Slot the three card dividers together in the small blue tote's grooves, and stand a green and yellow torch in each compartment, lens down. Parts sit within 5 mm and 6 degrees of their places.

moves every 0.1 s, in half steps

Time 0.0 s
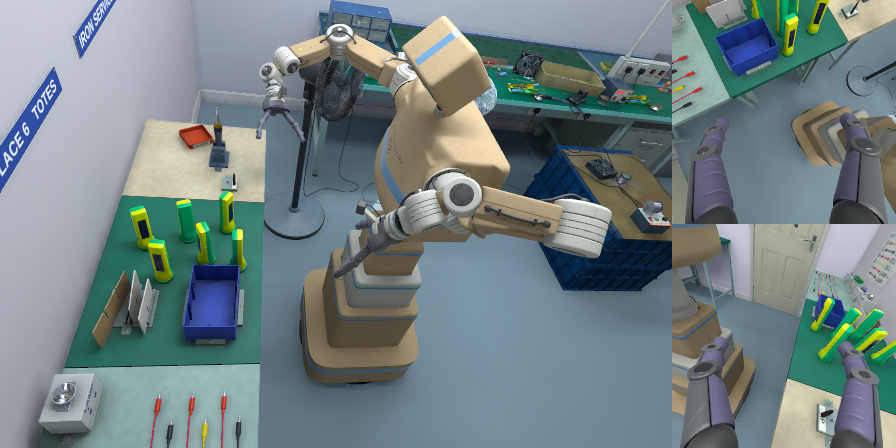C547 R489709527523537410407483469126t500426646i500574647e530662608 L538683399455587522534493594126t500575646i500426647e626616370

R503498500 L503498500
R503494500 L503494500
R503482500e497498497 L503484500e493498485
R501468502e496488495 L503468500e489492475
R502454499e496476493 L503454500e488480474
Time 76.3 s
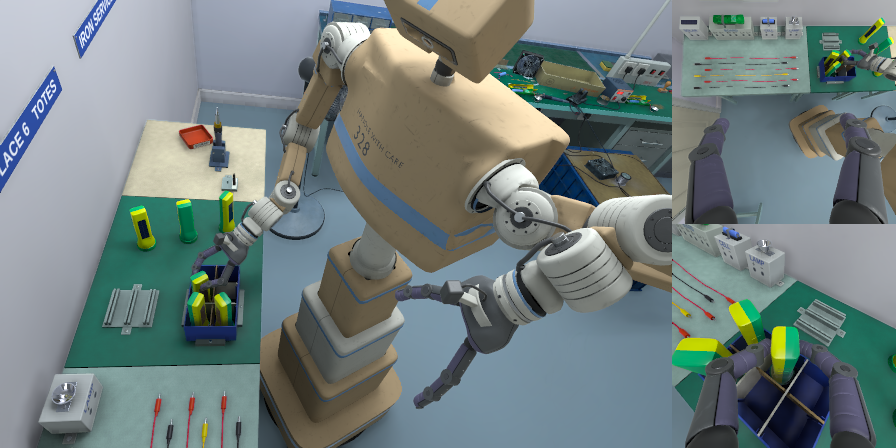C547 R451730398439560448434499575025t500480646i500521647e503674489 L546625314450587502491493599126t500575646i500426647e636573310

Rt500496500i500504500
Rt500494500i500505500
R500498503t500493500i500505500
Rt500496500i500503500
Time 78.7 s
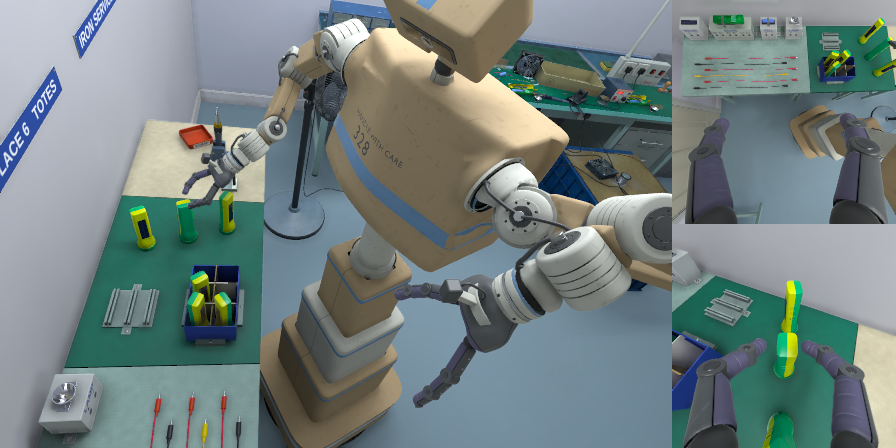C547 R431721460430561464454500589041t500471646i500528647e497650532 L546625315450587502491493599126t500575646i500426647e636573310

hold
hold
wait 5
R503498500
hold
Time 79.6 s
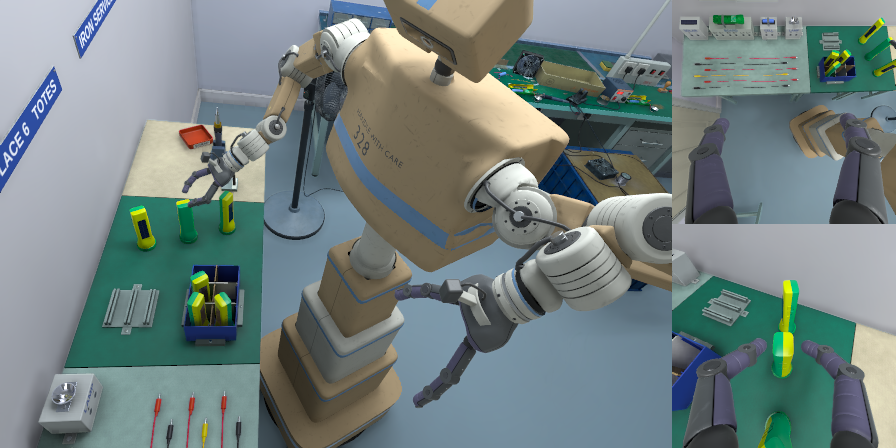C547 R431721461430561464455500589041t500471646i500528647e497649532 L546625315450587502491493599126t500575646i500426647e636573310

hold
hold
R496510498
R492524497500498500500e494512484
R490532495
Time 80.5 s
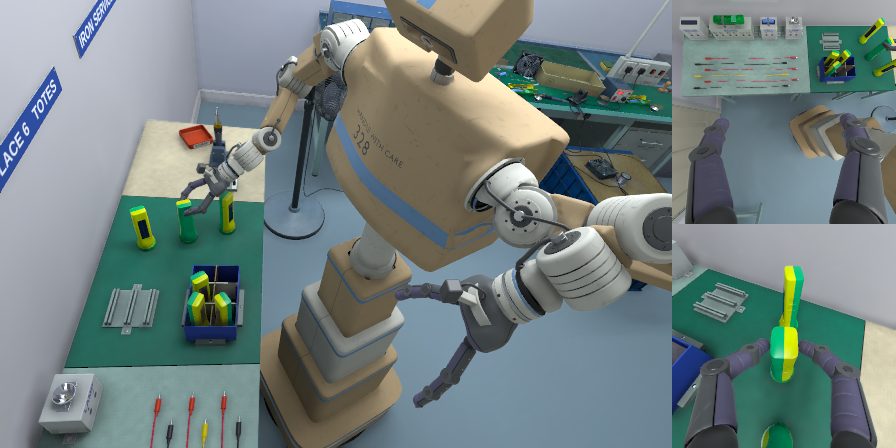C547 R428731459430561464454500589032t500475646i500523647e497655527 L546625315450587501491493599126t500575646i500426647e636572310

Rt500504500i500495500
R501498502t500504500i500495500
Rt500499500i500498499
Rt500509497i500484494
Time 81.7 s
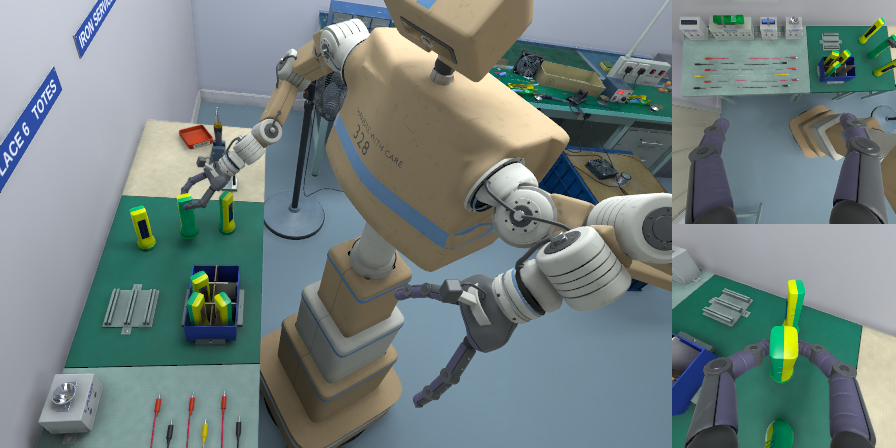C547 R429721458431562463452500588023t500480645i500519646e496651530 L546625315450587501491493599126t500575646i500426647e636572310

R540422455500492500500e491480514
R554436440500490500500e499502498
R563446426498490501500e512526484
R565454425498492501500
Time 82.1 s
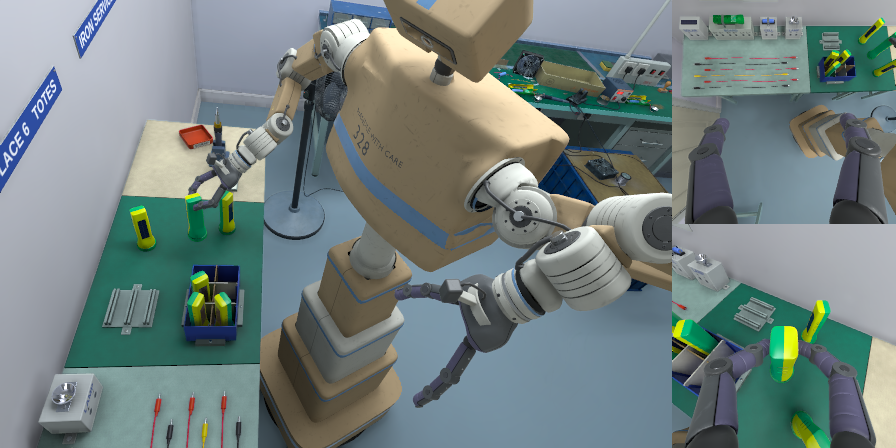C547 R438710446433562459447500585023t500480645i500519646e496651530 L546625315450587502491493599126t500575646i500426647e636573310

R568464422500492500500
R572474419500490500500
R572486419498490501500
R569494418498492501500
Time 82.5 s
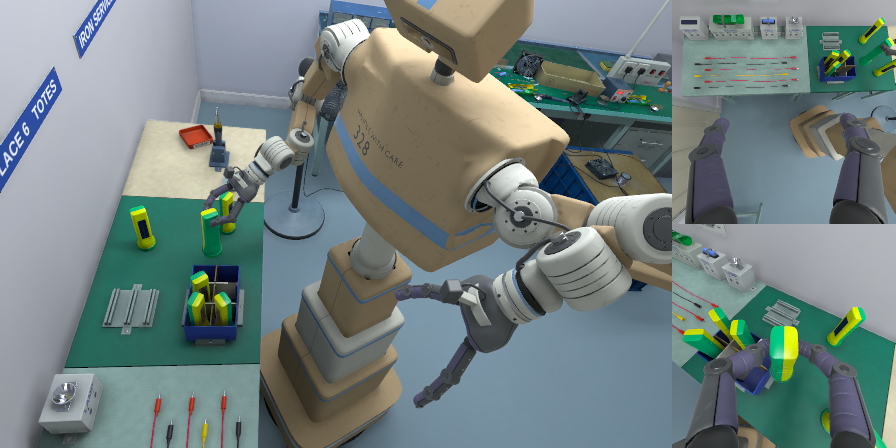C547 R454705427436562454442501581023t500480645i500519646e506664519 L546625315450587501491493599126t500575646i500426647e636572310

R568498414501492502500e563560405
R560500413501490502500e550546406
R546504410500490500500e536534410
R530508413500492500500e523526414
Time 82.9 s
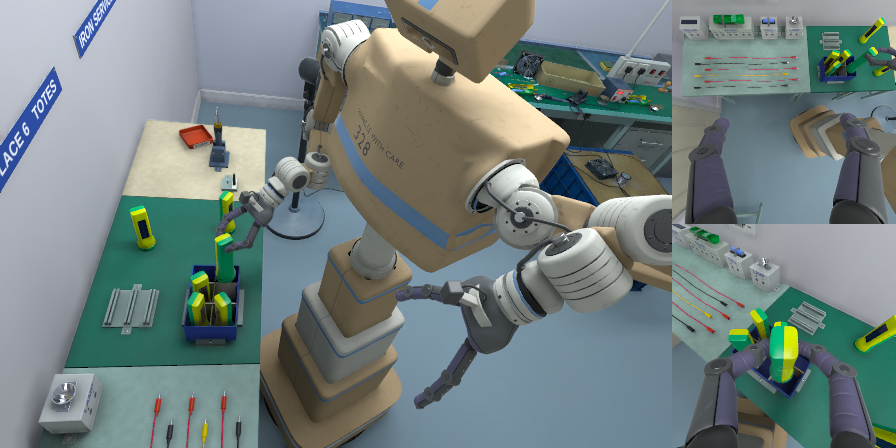C547 R465706411439562451437500578023t500480645i500519646e517675500 L546625314450587502491493599126t500575646i500426647e636572310

R516506430e509514434
R507502454500496500500e500508457
R503500479
hold
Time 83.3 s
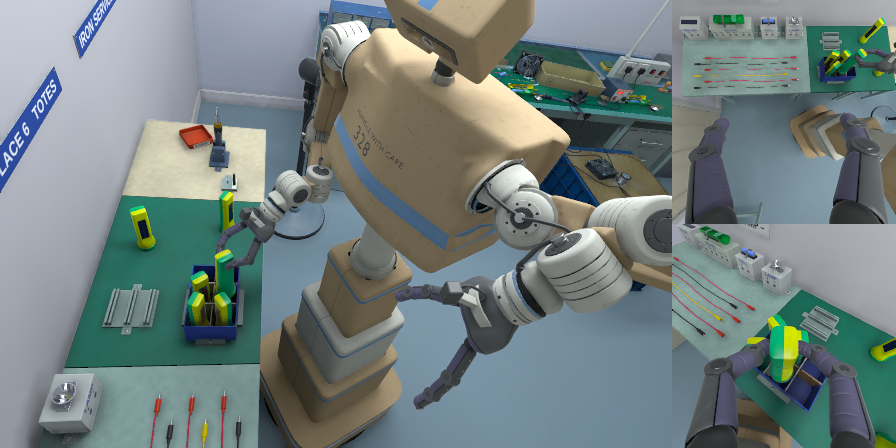C547 R467707400440562449435500576023t500480645i500519646e518677490 L546625314450587502491493599126t500575646i500426647e636572310

hold
hold
hold
hold
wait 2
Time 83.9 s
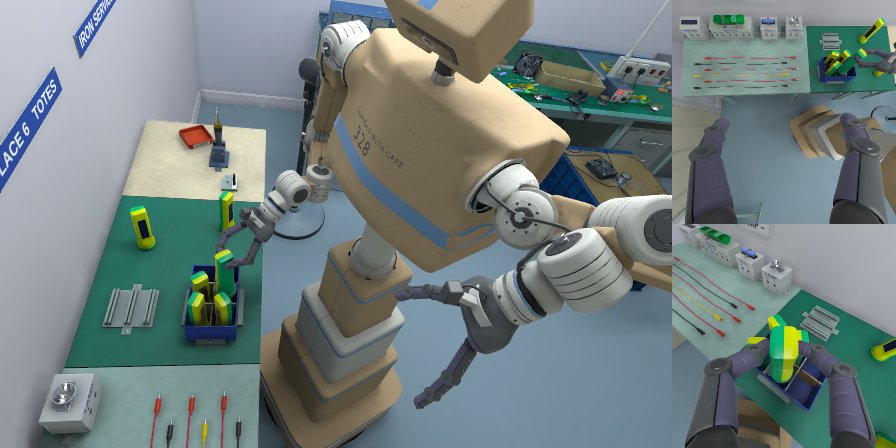C547 R467707400440562449435500576023t500480645i500519646e518677490 L546625314450587502491493599126t500575646i500426647e636572310

hold
R501498504
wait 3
R500500503
R500504503
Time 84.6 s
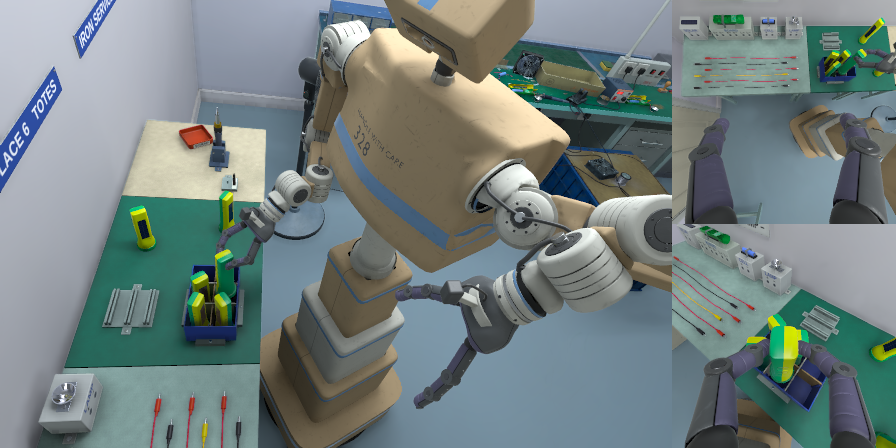C547 R467707400440562449435500576023t500480645i500519646e518677490 L546625314450587502491493599126t500575646i500426647e636572310

R500512503
R500518503
R500524503
R500528503
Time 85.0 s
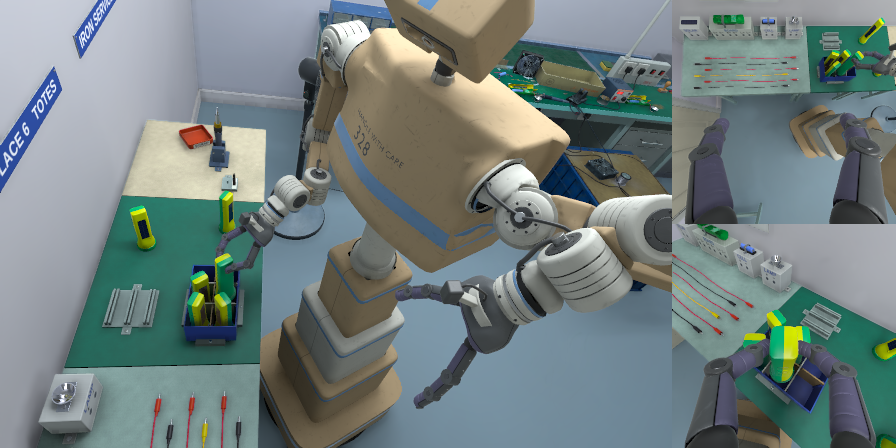C547 R466711400440562449435500576023t500480645i500519646e517676491 L546625314450587502491493599126t500575646i500426647e636572310

R501536504500498500500
R501544504
R501550504
R501552502
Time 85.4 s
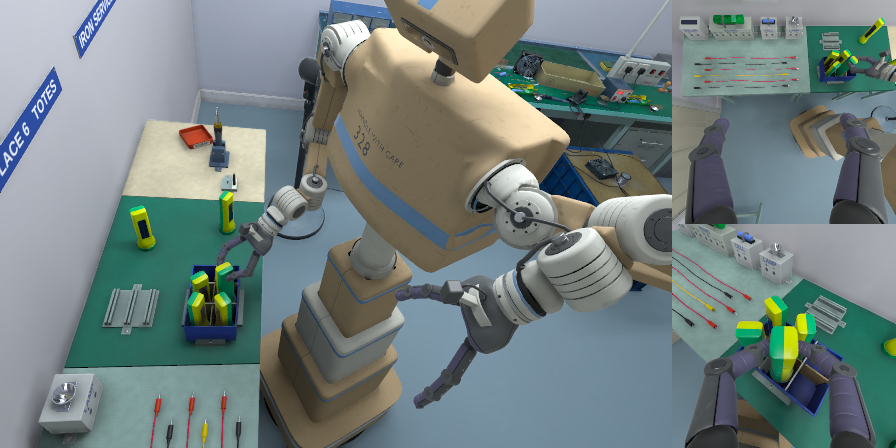C547 R466722400440562449435499576023t500480645i500519646e517676492 L546625314450587502491493599126t500575646i500426647e636572310

R501546502
R501540502e495500494
R501528504e493500495
R501518504
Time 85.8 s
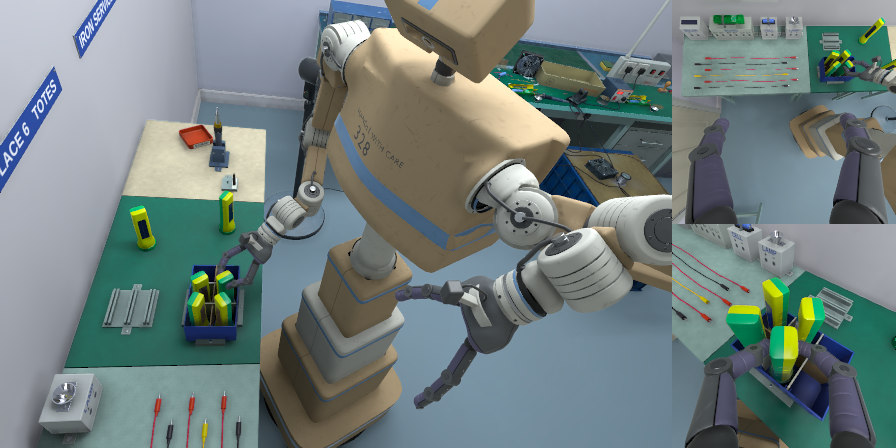C547 R466730400440562449435499576023t500480645i500519646e517676491 L546625314450587502491493599126t500575646i500426647e636572310

R501508504
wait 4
R500500503t500513495i500480493
Rt500499500i500499500
Rt500498500i500502500
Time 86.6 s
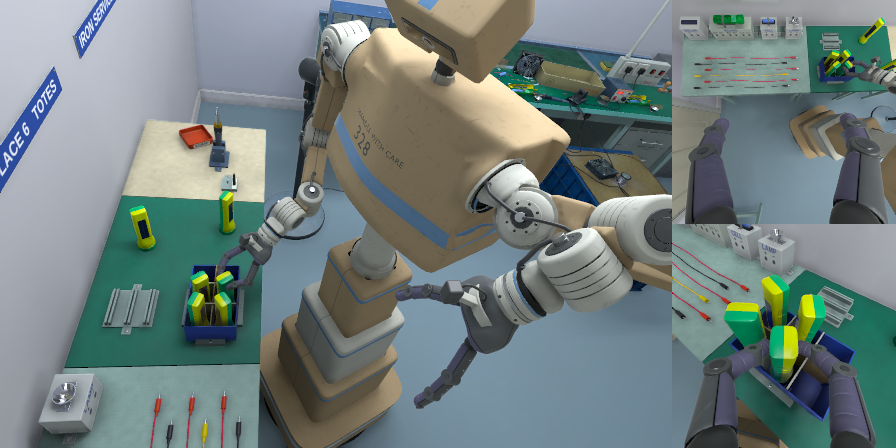C547 R466730400440562449435500576026t500478645i500520646e517676491 L546625314450587502491493599126t500575646i500426647e636572310

Rt500496500i500504500
Rt500495500i500507500
Rt500494500i500507500
Rt500497500i500505500
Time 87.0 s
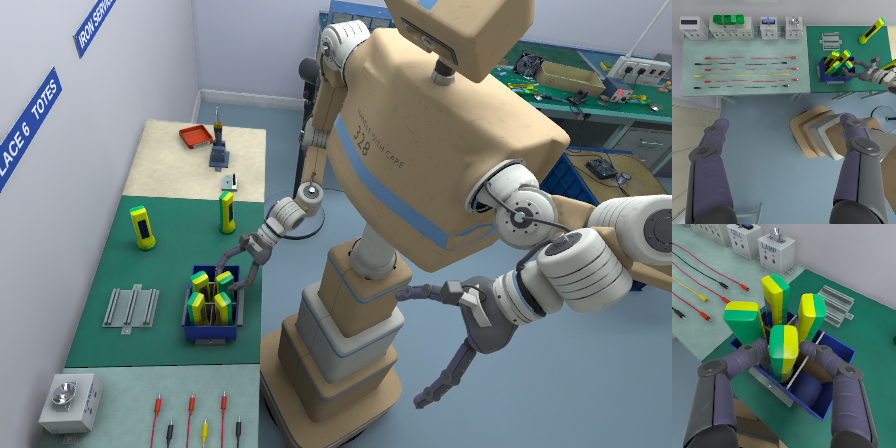C547 R466731400440562449435500576039t500472645i500527646e517676491 L546625314450587502491493599126t500575646i500426647e636572310

Rt500499501
R503486503
R505464506
R502446511
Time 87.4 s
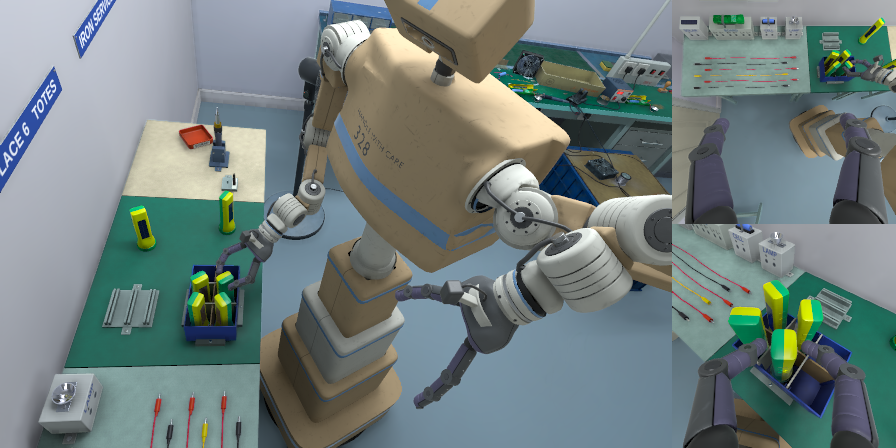C547 R467726400441562449434500576040t500472646i500528646e517676492 L546625314450587502491493599126t500575646i500426647e636572310

R499432517500502500500
R478442530t500499500e484494524
R447468549498504501500e462486544
R421492561497504503500e446478557
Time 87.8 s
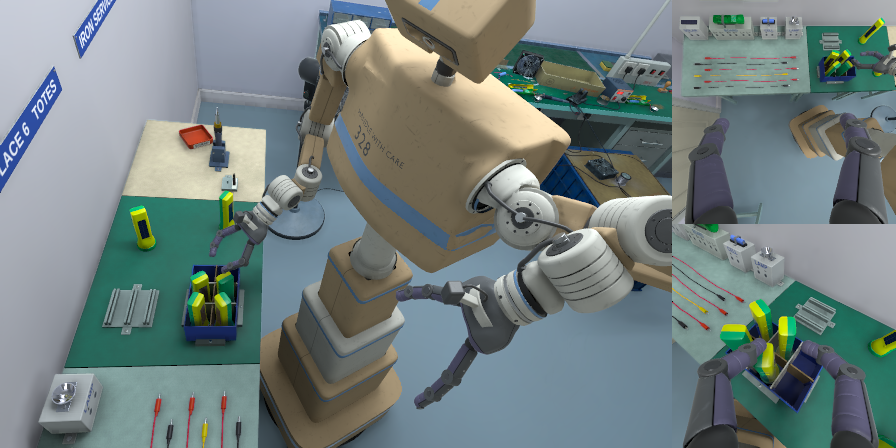C547 R460717408439562450436500577041t500471646i500528646e514675498 L546625314450587502491493599126t500575646i500426647e636572310

R407502570498504501500e443472563
R409504572498504501500e445468559
R409504572498504501500e447464554
R410504570498504501500e451462548
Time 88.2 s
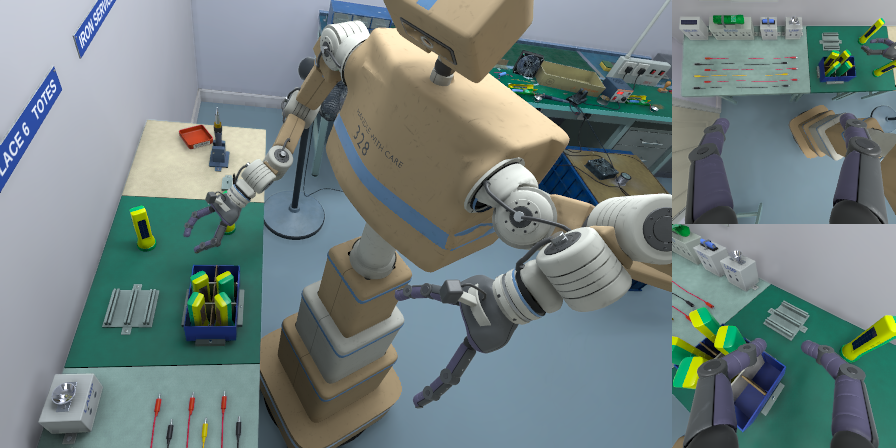C547 R441719422437560451438500579041t500471646i500528646e503668510 L546625315450587502491493599126t500575646i500426647e636573310

R409506572
R407504573498504501500
R409504572
R410504570498504501500
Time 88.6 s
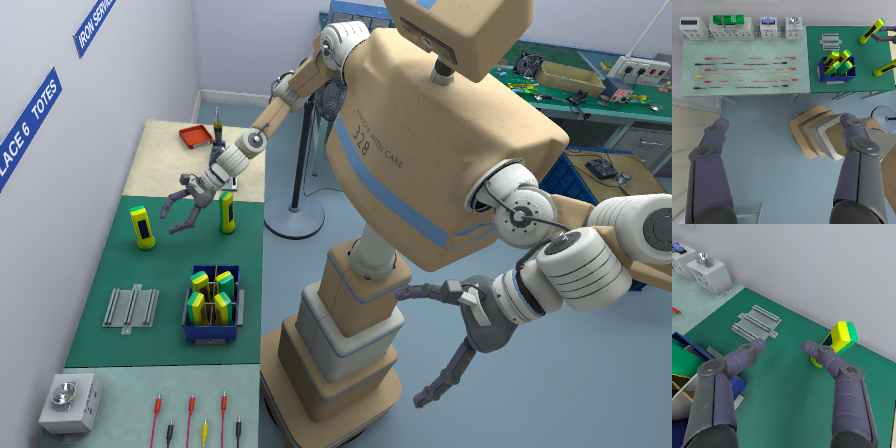C547 R421720436435560452440500580041t500471646i500528646e494661517 L546625315450587502491493599126t500575646i500426647e637573310

R410504570
R418504564500504500500e464476505
R430502556500504500500e467480499
R450502541e478488496
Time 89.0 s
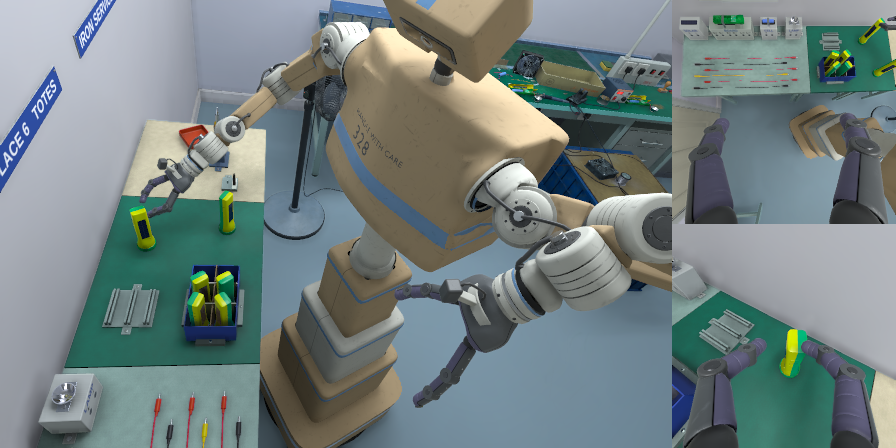C547 R405721449434559454442500582041t500471646i500528646e488656519 L546625315450587502491493599126t500575646i500426647e637573310

R470500526e486494496
R486498512
hold
hold
hold
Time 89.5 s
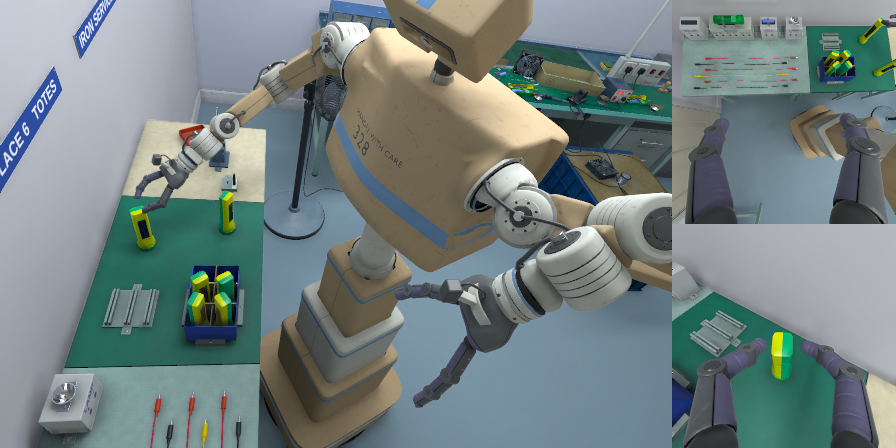C547 R402721451434559454442500582041t500471646i500528646e486655518 L546625315450587502491493599126t500575646i500426647e637573310

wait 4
R503498500
R504498499
hold
hold
R501496502
R500498500
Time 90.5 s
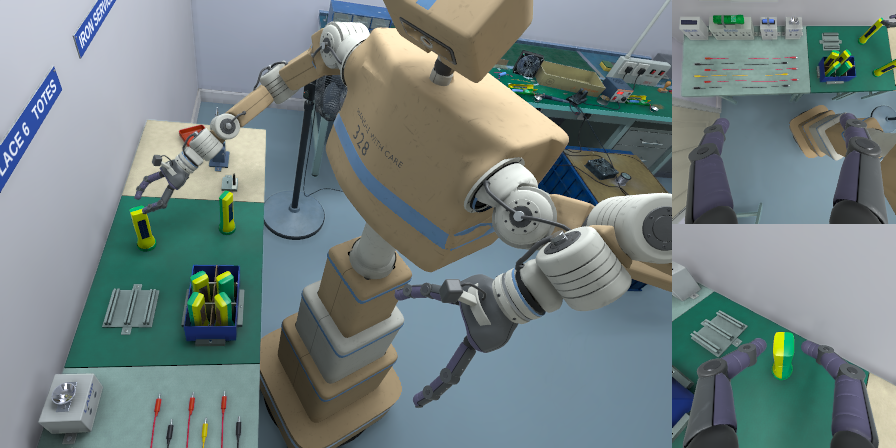C547 R402721450434559454442500582041t500471646i500528646e486656518 L546625315450587502491493599126t500575646i500426647e637573310

R496510498
R492524494
R491530492
R492530494t500505500i500496501
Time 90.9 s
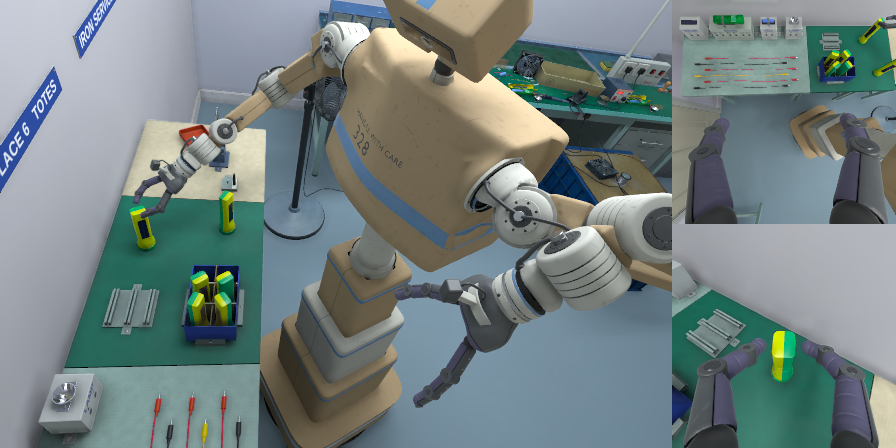C547 R401726449434559454442500582041t500471646i500528646e485658514 L546625315450587501491493599126t500575646i500426647e637573310

R493526495
R496524495t500505500i500495500
R499514498t500505500i500494500
Rt500505500i500494500
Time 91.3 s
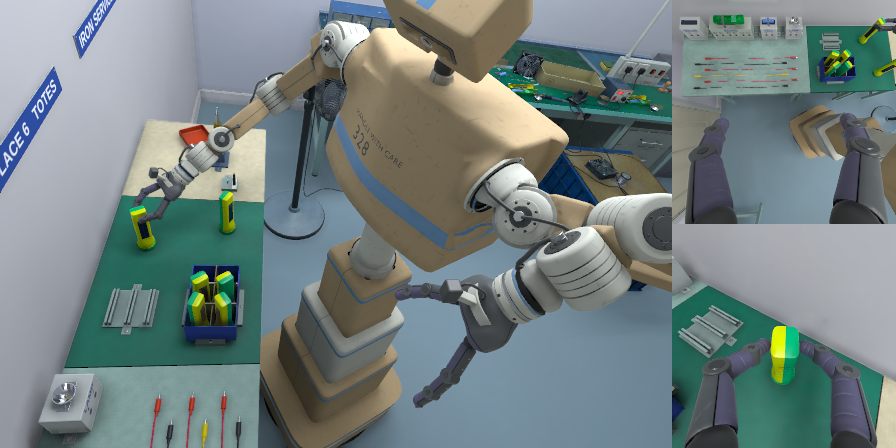C547 R399731448434559454442500582030t500477646i500523647e485660509 L546625315450587501491493599126t500575646i500426647e637573310

Rt500505500i500495500
Rt500505499i500493498
Rt500515494i500478491
Rt500524489i500465482
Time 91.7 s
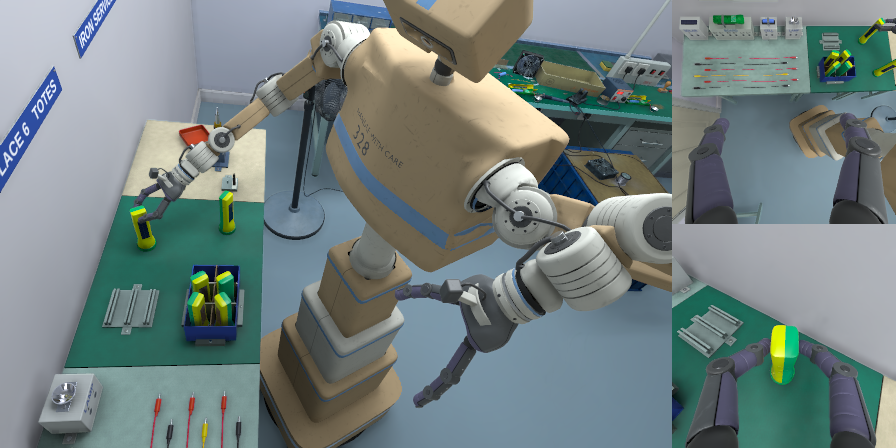C547 R399731448434559454442500582024t500480646i500521647e485660509 L546625315450587502491493599126t500575646i500426647e637573310

Rt500526487i500462479
Rt500526487i500461479
R501494502
R501476502
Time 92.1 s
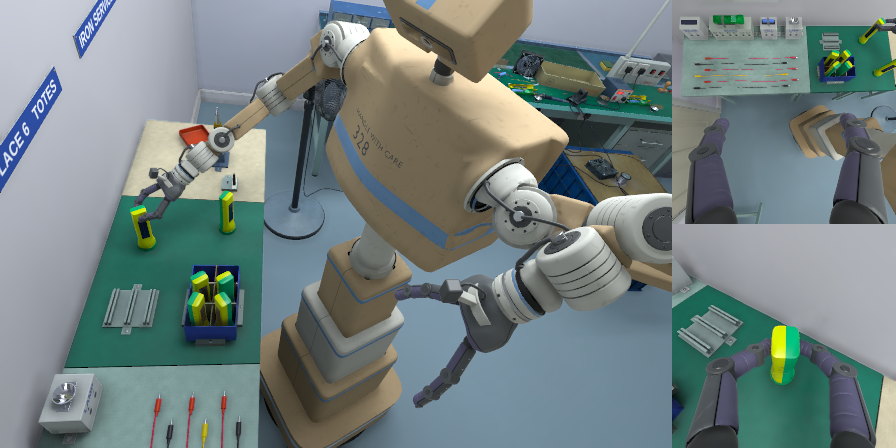C547 R399731448434559454442500582023t500481645i500521646e485660509 L546625315450587502491493599126t500575646i500426647e637573310

R504456499
R516434491500498500500
R534420481500496500500e500470545
R555420465500496500500e504474541
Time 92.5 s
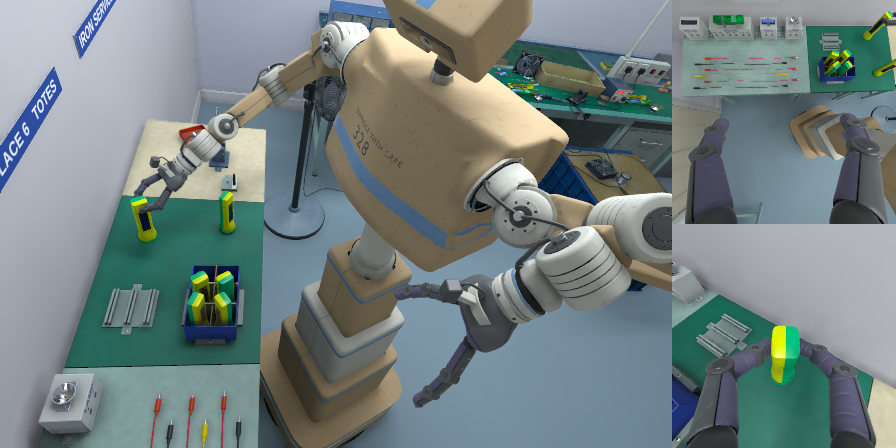C547 R404717446435559453441499581023t500481645i500521646e485656517 L546625315450587502491493599126t500575646i500426647e637573310

R571434454500494500500e511486528
R582448445e516500515
R583456443498496501500
R589468441499494498500
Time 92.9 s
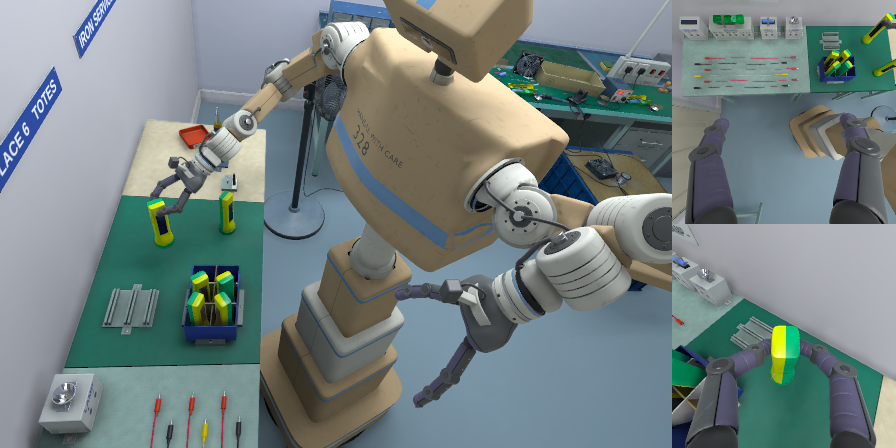C547 R418708436436559452439499580023t500481645i500521646e488655521 L546625315450587502491493599126t500575646i500426647e637573310

R591476440
R593490440500496500500
R592498441498496501500
R588502442498496501500e544544459
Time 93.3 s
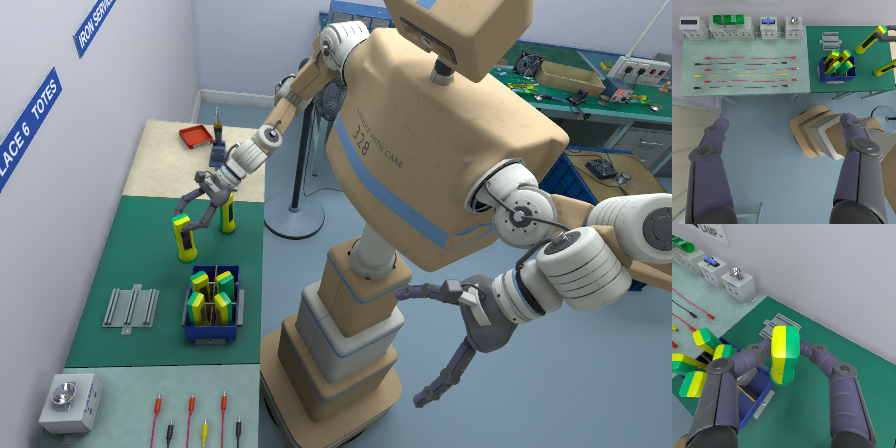C547 R439706422438560449436500577023t500481645i500521646e496663516 L546625315450587502491493599126t500575646i500426647e637573310

R577504449500496500500
R558502463
R540500476498498501500
R521498490
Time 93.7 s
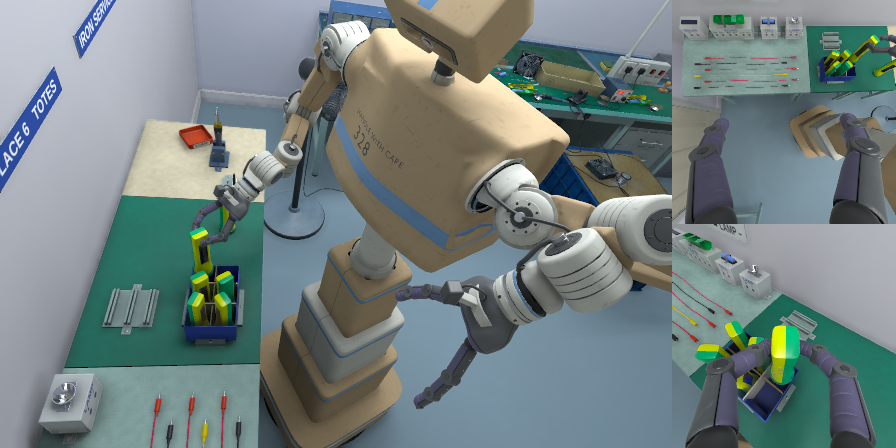C547 R449707414439560448435500576023t500481645i500521646e503669509 L546625314450587502491493599126t500575646i500426647e636573310

hold
hold
R500498503
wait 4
R500498503
hold
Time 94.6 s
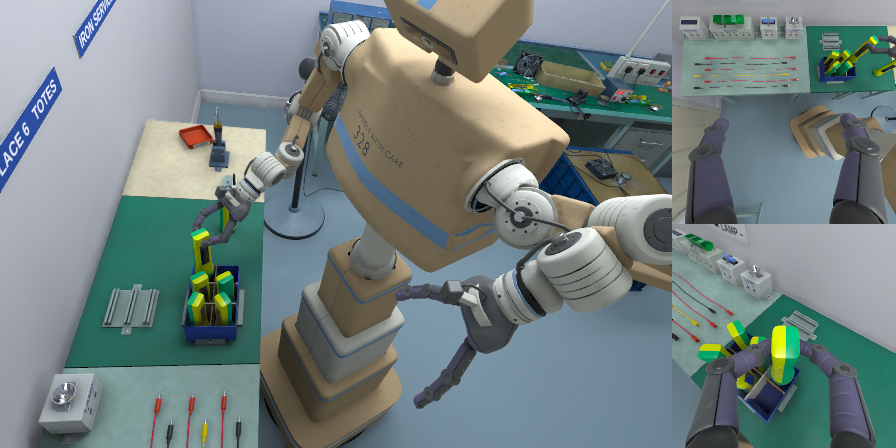C547 R450707414439559447435500576023t500481645i500521646e504670508 L546625314450587502491493599126t500575646i500426647e636573310

R501498504
R501498504
hold
hold
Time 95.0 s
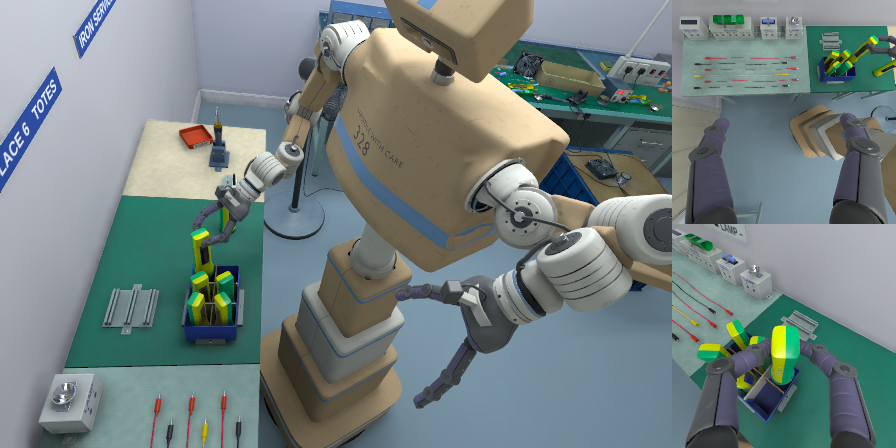C547 R450707414439559447435500576023t500481645i500521646e504669508 L546625314450587502491493599126t500575646i500426647e636573310

R500500500501498502500
R502504499
R503512500501498502500
R501518502
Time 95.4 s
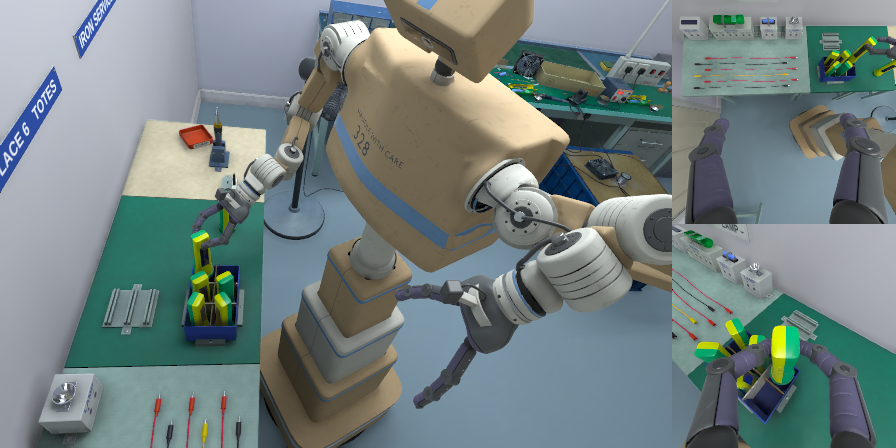C547 R450709414439559447434499575023t500481645i500521646e504670508 L546625314450587502491493599126t500575646i500426647e636573310

R501524502
R501528502
R501536504
R501544504
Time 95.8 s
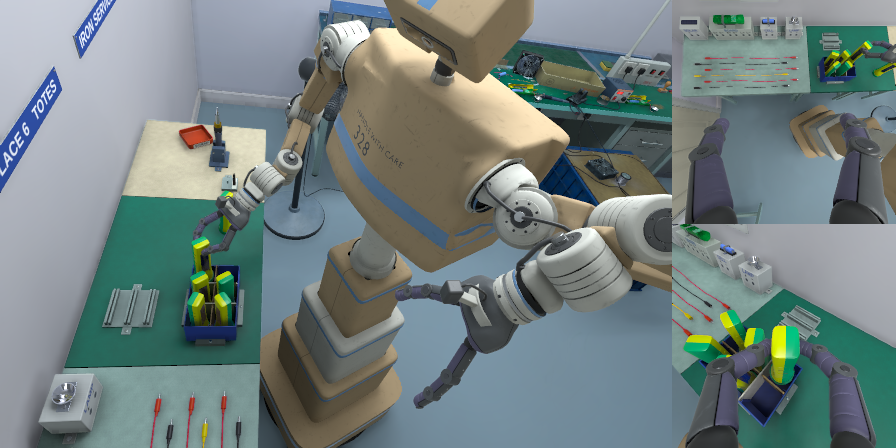C547 R450716414439559447434499575023t500481645i500521646e505670507 L546625314450587502491493599126t500575646i500426647e636573310

R501550504
R501552502
R501548502e501504486
R501540502e497504487
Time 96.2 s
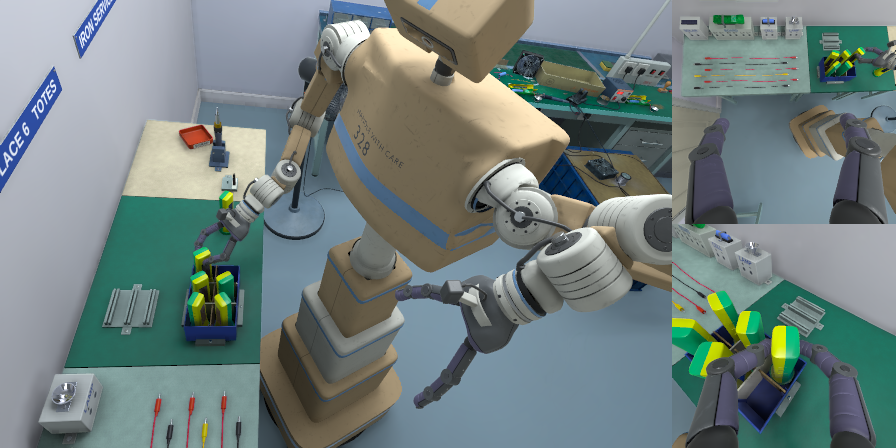C547 R450727413439559447434499575023t500481645i500521646e507671505 L546625314450587502491493599126t500575646i500426647e636573310

R501530504
R501520504
hold
hold
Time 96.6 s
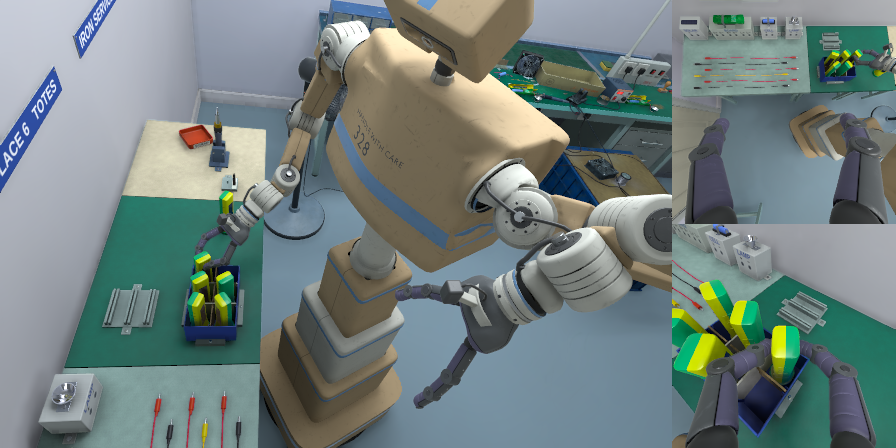C547 R450730414439559447434499575023t500481645i500521646e507672503 L546625314450587502491493599126t500575646i500426647e636573310

R501498502502500499500
hold
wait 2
R501500504t500513495i500479492
Rt500499500i500499500
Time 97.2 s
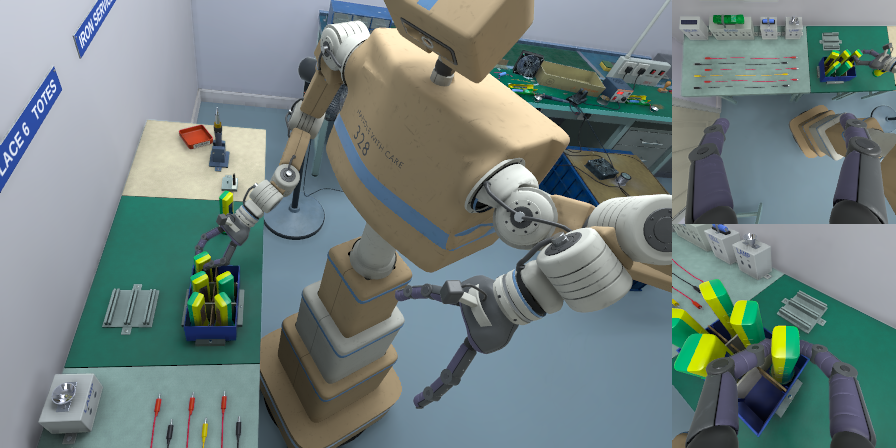C547 R450730413439560448434499575023t500481645i500521646e507672503 L546625314450587502491493599126t500575646i500426647e636573310

Rt500498500i500502500
Rt500496500i500504500
Rt500494500i500506500
Rt500493500
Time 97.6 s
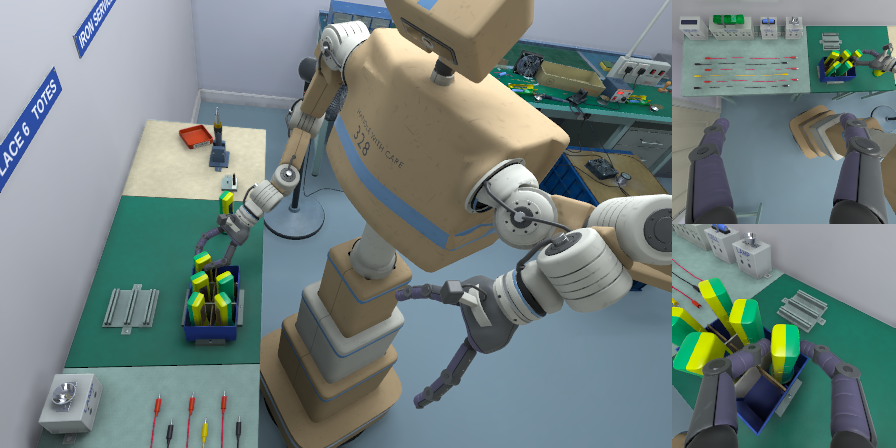C547 R450731414439560448434499575030t500477646i500524647e507672503 L546625314450587502491493599126t500575646i500426647e636573310

Rt500496500i500503500
hold
R503484503
R505464506
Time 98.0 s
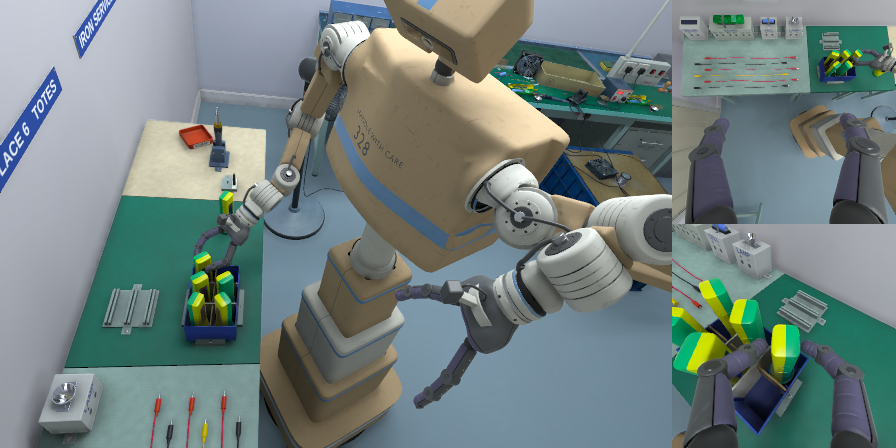C547 R450730414439560448434499575039t500472646i500528647e507672504 L546625314450587502491493599126t500575646i500426647e636573310

R509448516500498500500t500499500i500501500
R509442532502492499500
R507454557502486499500
R507478584502482499500
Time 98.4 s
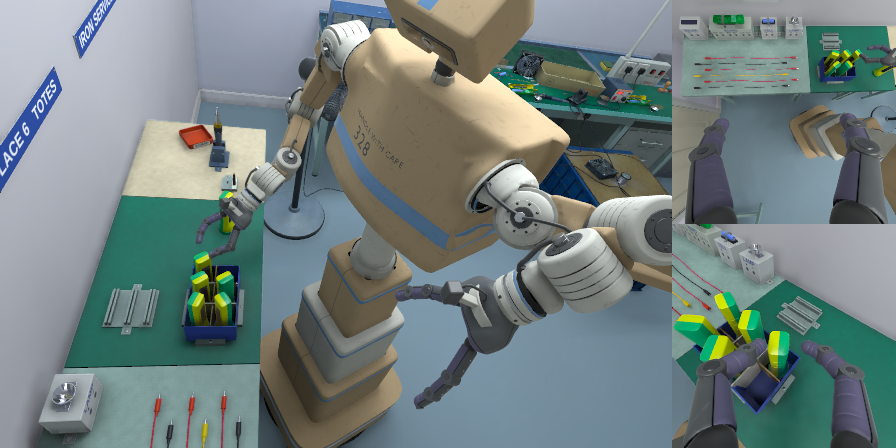C547 R452720420442561445430498572041t500471646i500528647e504667514 L546625314450587502491493599126t500575646i500426647e636573310

R507496605502480499500e463416604
R508502615500478497500
R507502618500478497500
R508502615500480497500
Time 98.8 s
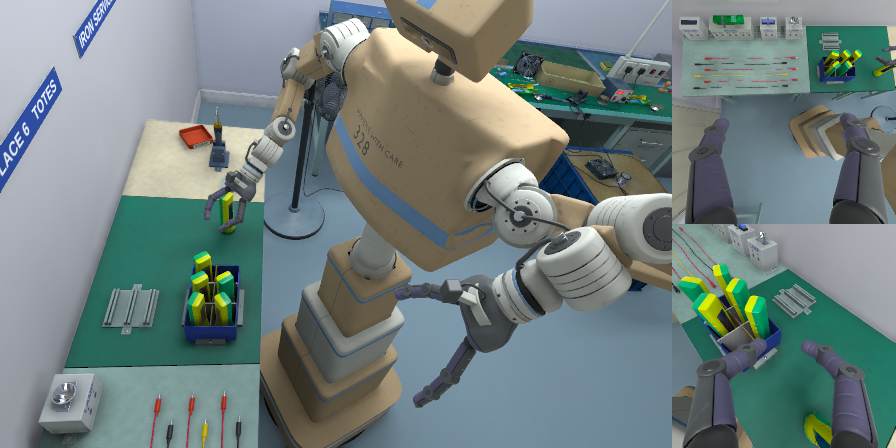C547 R453720439451562439422499562041t500471646i500528647e498648534 L546625315450587502491493599126t500575646i500426647e636573310

R509504617502478499500
R507504618502478499500
R508502610502480499500
R508500597502482499500
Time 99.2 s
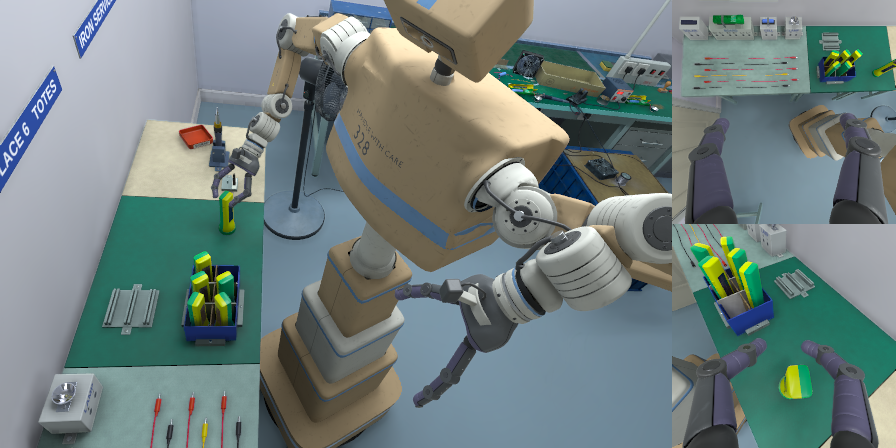C547 R455721465462563432412500548041t500471646i500528647e493630542 L546625315450587502491493599126t500575646i500426647e636573310

R506500574502486499500
R504500547502492499500
R501500523
hold
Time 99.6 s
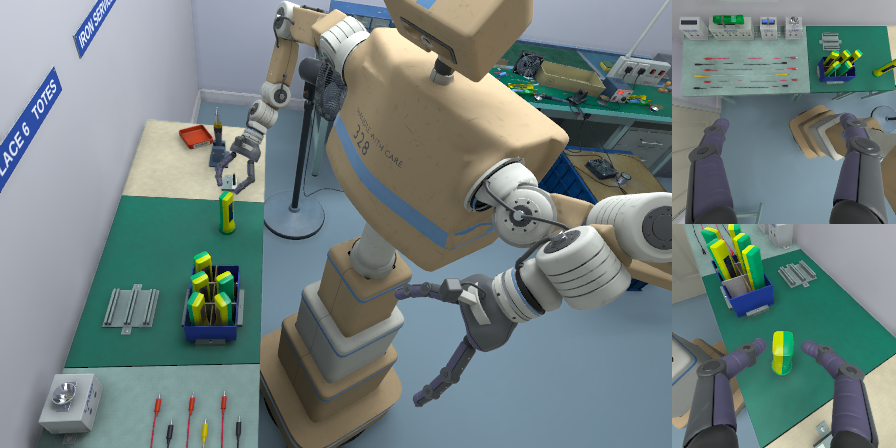C547 R456721476468564430409500542041t500471646i500528647e491624544 L546625315450587501491493599126t500575646i500426647e636573310

hold
R503498500
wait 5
R503498497
hold
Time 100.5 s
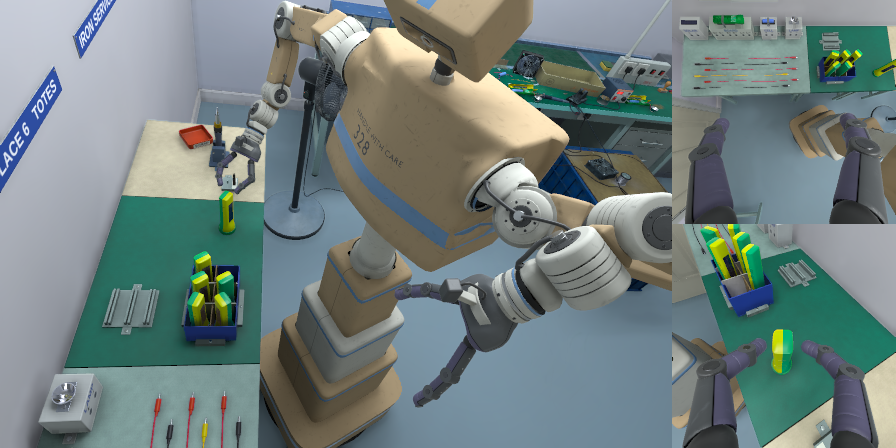C547 R456721476468564431409500542041t500471646i500528647e491624544 L546625315450587501491493599126t500575646i500426647e636572310

hold
hold
R499510493500498500500
R495524488
